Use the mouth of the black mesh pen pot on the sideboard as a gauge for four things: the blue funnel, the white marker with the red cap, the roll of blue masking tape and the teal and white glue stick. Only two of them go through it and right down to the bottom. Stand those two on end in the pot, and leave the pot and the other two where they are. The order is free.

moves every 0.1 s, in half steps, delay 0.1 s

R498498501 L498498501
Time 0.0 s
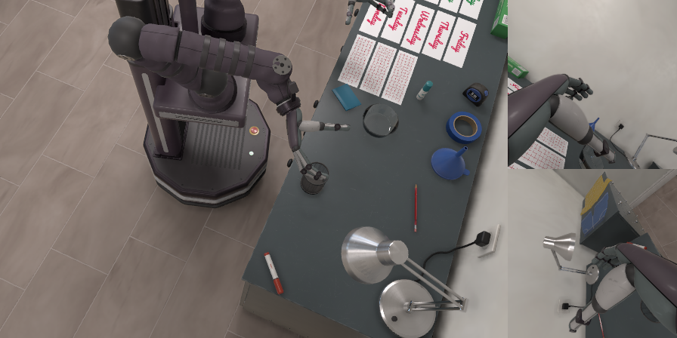C567 R567762378591514462460539417114t515476637i521609641m504609641r487610636l472611618e441726431 L610791510514501401405530487114t515524637i521391641m504391641r487390636l472389618e534728586

Rm500498500
Ri498500500m500476498r500488501l500497502
Ri496500500m501444479r501451491l498472508
Ri495500500m502435453r502430464l501433494
Ri496500500m502458448r503443438l505426459
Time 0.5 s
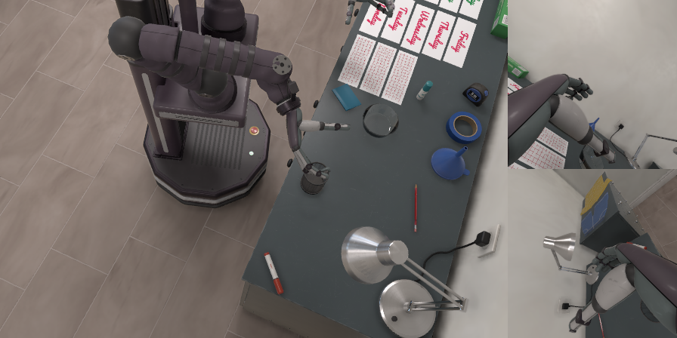C567 R567762378591514462460539417096t515476637i518609641m505563627r488573632l470590625e441726431 L610790510514501401405530487114t515524637i521391641m504391641r487390636l472389618e533728586

Rm502484465r502474453l506459441
Rl504490458
Rm500499495r501499492l502501484
Rt500501500i500499500r500501494l501501494
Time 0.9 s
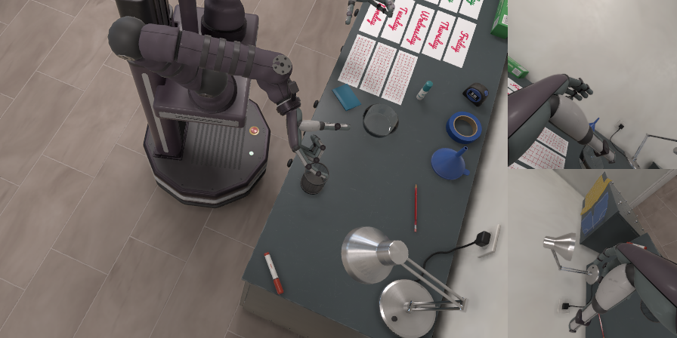C567 R567762378591514462460539417082t515475637i515609641m507535582r491531576l477531568e441726431 L610790510514501401405530487114t515524637i521391641m504391641r487390636l472389618e533728586

R505502504498498501500t500511502i500488500
R515508514498494504500t500514502i500488500
R532516530495488508500t500515502i500488500l500500499
R548522546492480514500i500488500
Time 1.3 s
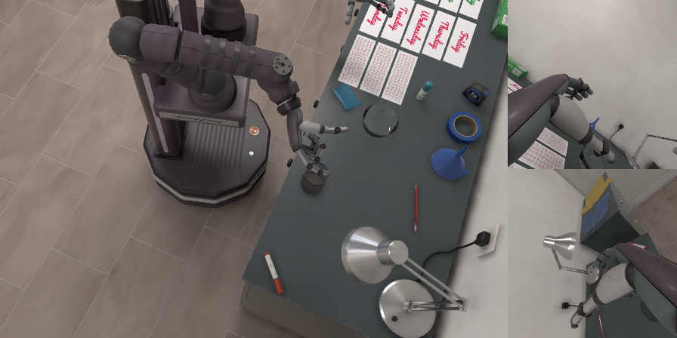C567 R568763379592515464461538416065t515486639i515598641m506535580r491532571l478532563e443725431 L610790510514501401405530487114t515524637i521391641m504391641r487390636l472389618e533728586

R567530560488474519500i500488500
R580536571487470522500i500488500
R587540578487468522500t500504498i500488500
R592542582487466522500t500509499i500488500
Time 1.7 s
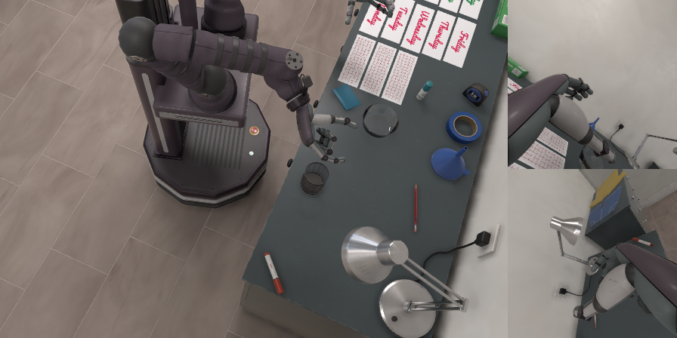C567 R580769389594523476470529409050t515493640i515582641m506535580r491532571l478532563e453721428 L610790510514501401405530487114t515524637i521391641m504391641r487390636l472389618e533728586

R593542584486466523500t500511500i500489500
R593544584486466523500t500511500i500495500
R593542584486468523500t500509500i500497500
R593542584486466523500t500507500
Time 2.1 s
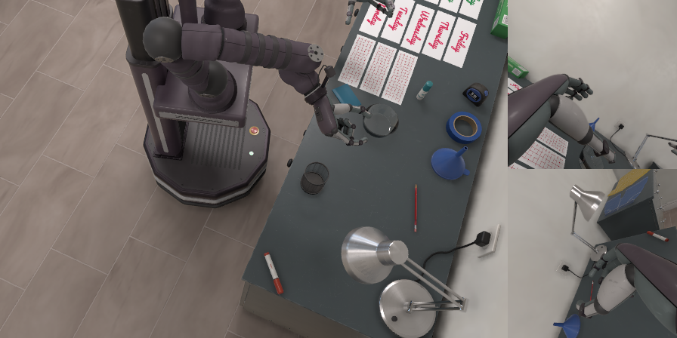C567 R596777404594534492485518403031t515507640i515571641m506535580r491532571l478532563e469718425 L610790510514501401405530487114t515524637i521391641m504391641r487390636l472389618e533728586

R593542584487468522500t500501500
R593544584487466522500t500505499i501489497m500500498r500500498l500500499
R594544583487466522500t500502500i500499500m500499500r500500499l501500500
R594544583486466523500t500501500i499500500m500500501l500500501
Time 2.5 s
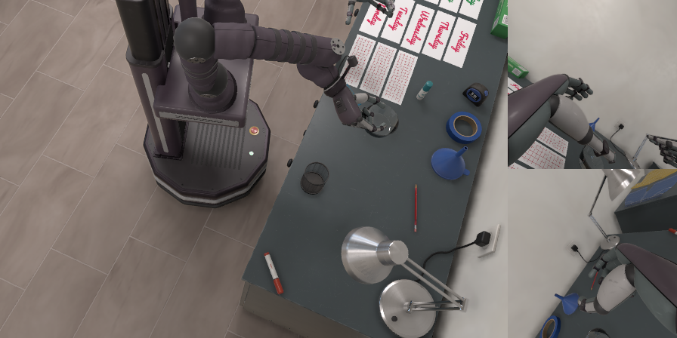C567 R611785419588546506502509400021t515513639i516564639m506535579r491532570l478532562e487717424 L610791510514501401405529487114t515524637i521391641m504391641r487390636l472389618e533728586

R594544583486468523500t500501500i500506501m500500501l500500501
R593546584486468523500
R594546583487468522500
R594546583487466522500i500501500
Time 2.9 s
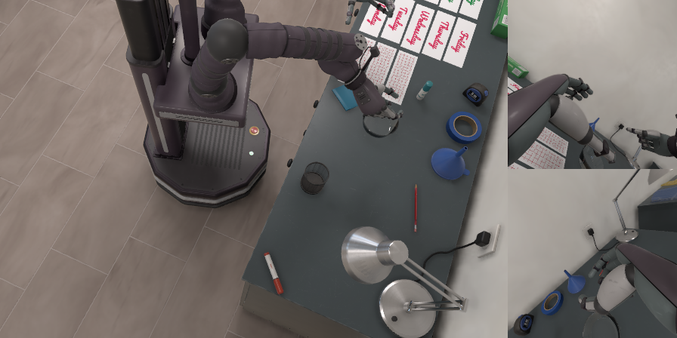C567 R627793433579559517519503402022t515515639i515569640m506535580r491532570l478532563e505719426 L610790510514501401405530487114t515524637i521391641m504391641r487390636l472389618e533728586

R596548585487466522500
R596548585487466522500
R596550585487468522500
R594550583487468522500
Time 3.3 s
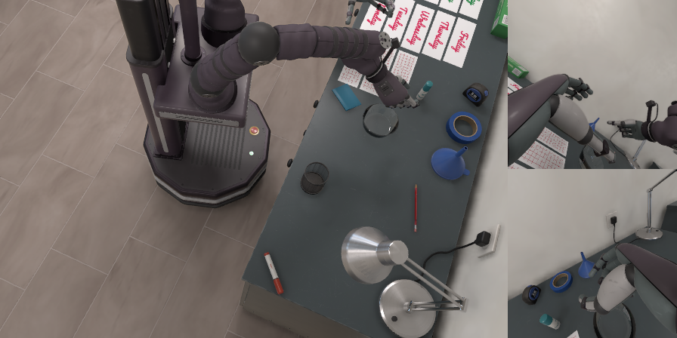C567 R643802448566570527538499407023t515515639i515570640m506535580r491532570l478532563e523725428 L610790510514501401405530487114t515524637i521391641m504391641r487390636l472389618e533728586

R593554581487468522500
R592556580486466523500
R585556575487468522500
R577554566486468520500
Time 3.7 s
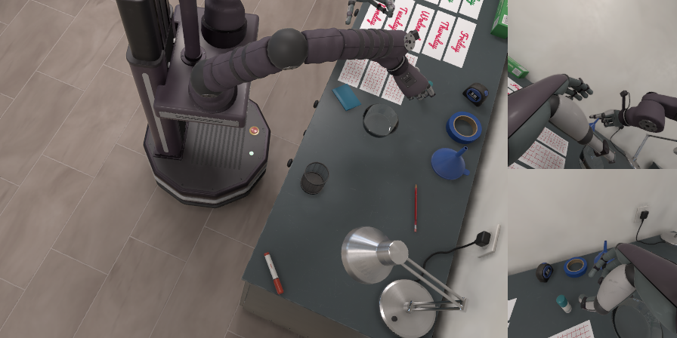C567 R656811460553579531552499415023t515515639i515570640m506535580r491532570l478532563e537732431 L610790510514501401405530487114t515524637i521391641m504391641r487390636l472389618e533728586

R559546551490474518500
R542538535493480511500
R524526521497488507500
R512516512
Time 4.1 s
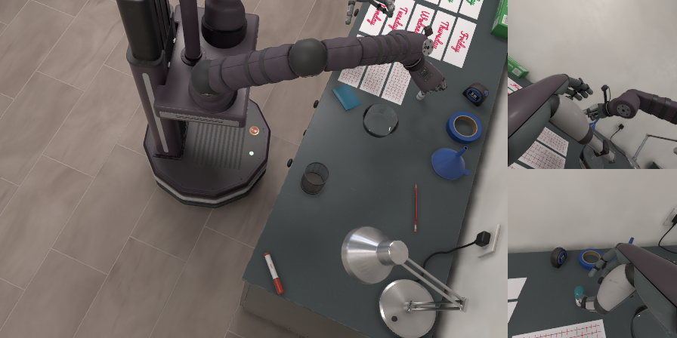C567 R667820470538587533565500424023t515515639i515570640m506535580r491532570l478532563e550744434 L610791510514501401405529487114t515524637i521391641m504391641r487390636l472389618e533728586

R505508504
hold
hold
hold
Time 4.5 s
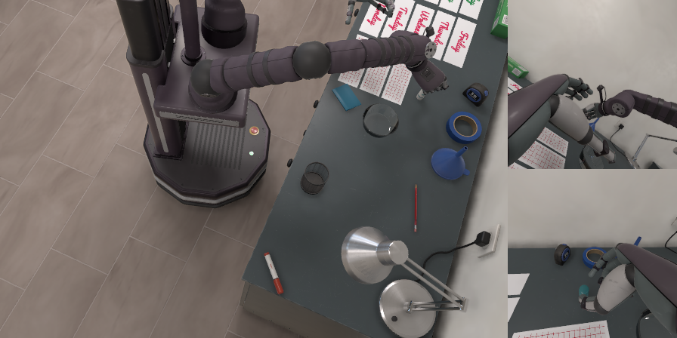C567 R669822472536587533567500426023t515515639i515570640m506535580r491532570l478532563e552746434 L610790510514501401405530487114t515524637i521391641m504391641r487390636l472389618e533728586

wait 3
R496496498
hold
R496496498
hold
hold
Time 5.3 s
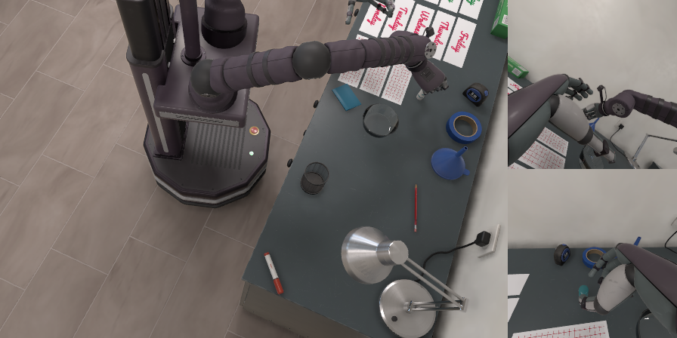C567 R669822472536587533567500426023t515515639i515570640m506535580r491532570l478532563e552746434 L610790510514501401405530487114t515524637i521391641m504391641r487390636l472389618e533728586

R498508501
R501520502t500509499i500491498m500500498r500500499l500500498
R505530504t500503500i500497500m500500499r500500501l500500499
R506534506t501512498i501489497m500500499r500500499l500500499
R506532506t500497501i500502502m500500501r500500501l500500501
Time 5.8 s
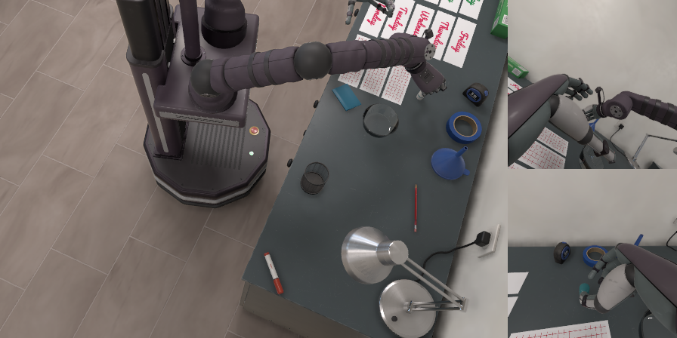C567 R669825472536587533567500426015t515520639i515565640m506535579r491532570l478532562e553747434 L610791510514501401405530487114t515524637i521391641m504391641r487390636l472389618e533728586

R504528507498500501500i499503502
R502518503t499494501
R501510502i500502500
hold
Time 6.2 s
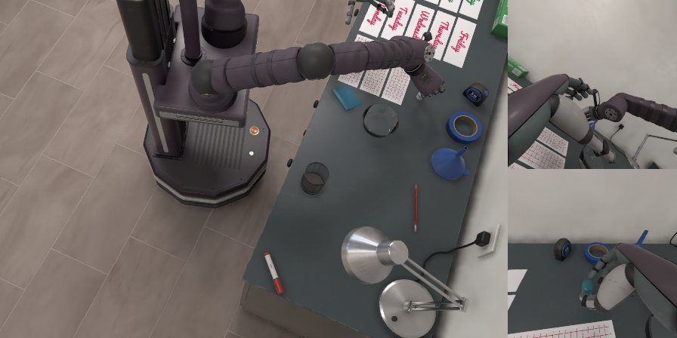C567 R670830473536587533567500426018t515518640i515566641m506535580r491532570l478532563e555750436 L610790510514501401405530487114t515524637i521391641m504391641r487390636l472389618e533728586

hold
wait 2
Rt500505500i500495500
hold
Rt500505500i500495500
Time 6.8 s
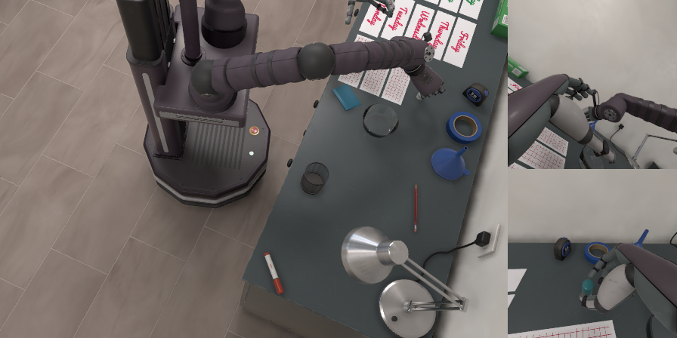C567 R670831473536588533567500426014t515520640i515564641m506535580r491532570l478532563e555750436 L610790510514501401405530487114t515524637i521391641m504391641r487390636l472389618e533728586

Rt500504500i500495500
Rt500504500i500495500
Rt500504500i500494500
Rt500503499i500496498r500500499l500500499
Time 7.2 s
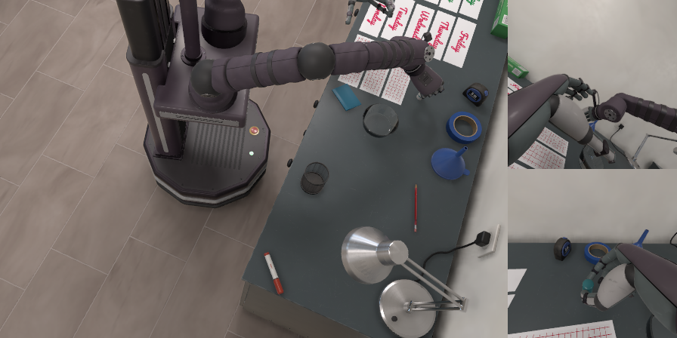C567 R670830473536587533567500426008t515524640i515560641m506535580r491532570l478532563e555750436 L610790510514501401405530487114t515524637i521391641m504391641r487390636l472389618e533728586

Rt501507498i501492496m500500497r500500497l500500497
Rt501511497i501489495m500500496r500500496
Rt501512497m500500496r500500496l500500497
Ri501489496m500500496r500501496l500501497
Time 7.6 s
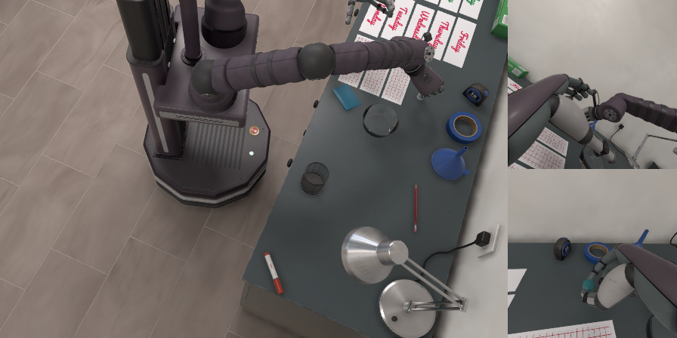C567 R670831473536588533567500426007t515525639i515558640m506535576r491532566l478532560e555750436 L610790510514501401405530487114t515524637i521391641m504391641r487390636l472389618e533728586

Rt500512497m500500496r500501496l500501497
Ri501488496m500500496r500501497l500501497
Rm500500496r500501497l500501497
Rt501512497m500500496r500501497l500501497
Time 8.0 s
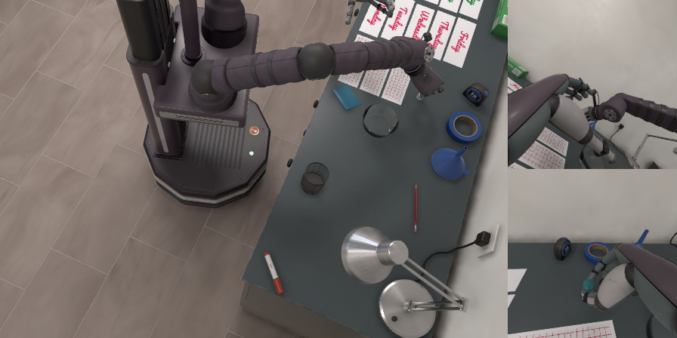C567 R670831473536588533567500426006t515525639i515558640m507535571r491534562l478533555e555750436 L610790510514501401405530487114t515524637i521391641m504391641r487390636l472389618e533728586

Rm500501496r500501497l500501497
R497496499r500501498l499501498
R497488499
R497476499m500502499r500502499l499501499
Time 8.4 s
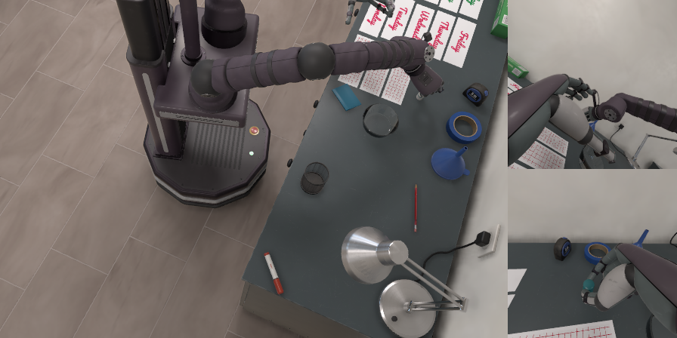C567 R670830473536588533567500426007t515525639i514558640m507536567r491535559l477534552e555750436 L610790510514501401405530487114t515524637i521391641m504391641r487390636l472389618e533728586

R491460494
R482444485500504500500
R462434472500512500500
R442430458500518500500
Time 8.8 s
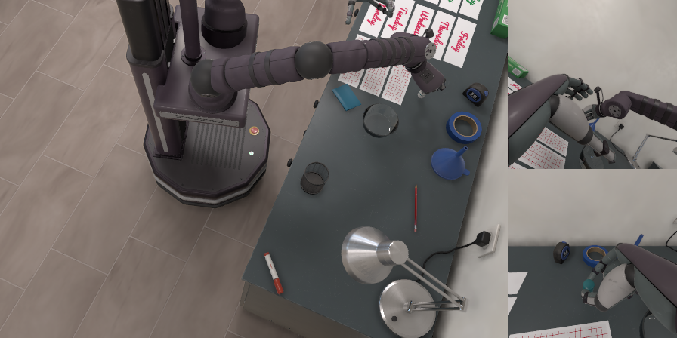C567 R668823471537587532566500425008t515525639i514558640m507538566r491537558l477535552e552746434 L610790510514501401405530487114t515524637i521391641m504391641r487390636l472389618e533728586

R423434442500524500500
R411440430500526500500
R402448423500528500500
R400456420500528500500
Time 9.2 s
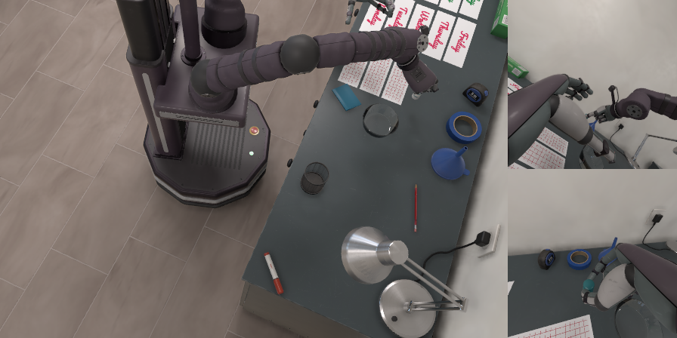C567 R655812460541587526554500416008t515525639i514558640m507538566r491537558l477535552e539734430 L610790510514501401405530487114t515524637i521391641m504391641r487390636l472389618e533728586

R398462417500528500500
R397468418499528503500
R396472416499528503500
R396476416499528503500
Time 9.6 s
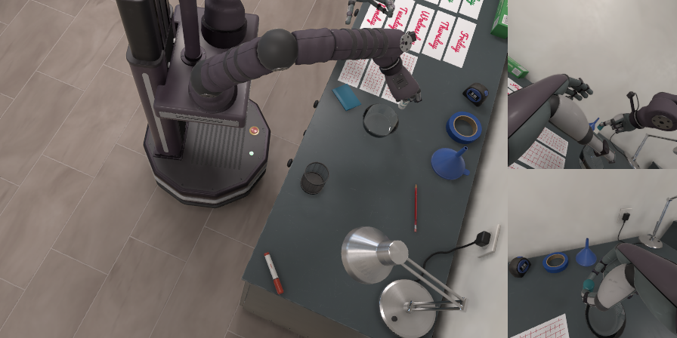C567 R638807447545587520540500408008t515525639i514558640m507538566r491537558l477535552e524726426 L610790510514501401405530487114t515524637i521391641m504391641r487390636l472389618e533728586

R395478414500528500500
R393480415500530500500
R394482417500530500500
R394486417499528503500
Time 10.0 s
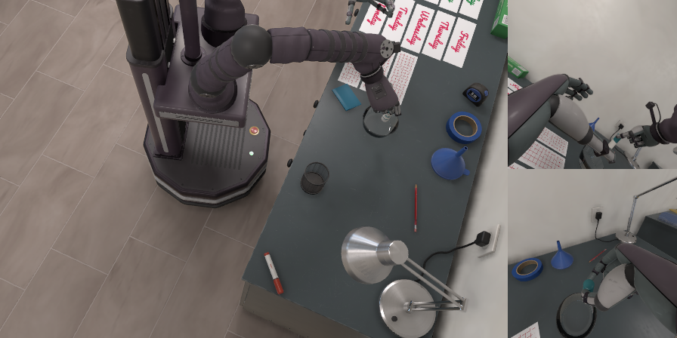C567 R621803432548587512524500403008t515525639i514558640m507538566r491537558l477535552e508720424 L610790510514501401405530487114t515524637i521391641m504391641r487390636l472389618e533728586

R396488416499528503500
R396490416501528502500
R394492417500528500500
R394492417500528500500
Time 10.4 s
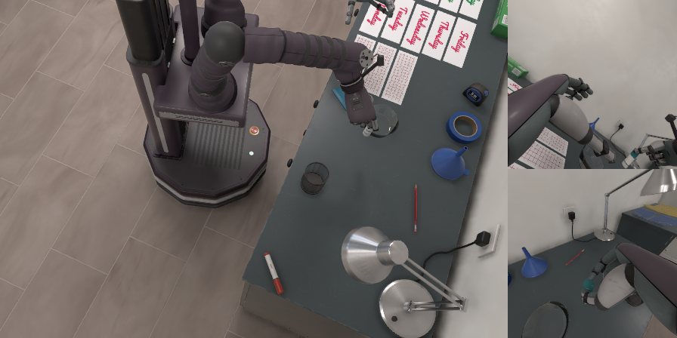C567 R606802420549587505511500401008t515525639i514558640m507538566r491537558l477535552e497718423 L610790510514501401405530487114t515524637i521391641m504391641r487390636l472389618e533728586

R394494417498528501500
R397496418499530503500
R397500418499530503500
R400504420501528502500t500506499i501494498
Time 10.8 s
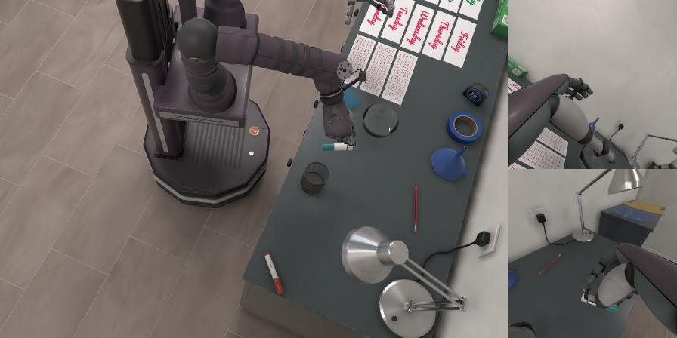C567 R587801404549587496492500400000t516535637i516548637m507538566r491537558l477535552e479717424 L610790510514501401405530487114t515524637i521391641m504391641r487390636l472389618e533728586

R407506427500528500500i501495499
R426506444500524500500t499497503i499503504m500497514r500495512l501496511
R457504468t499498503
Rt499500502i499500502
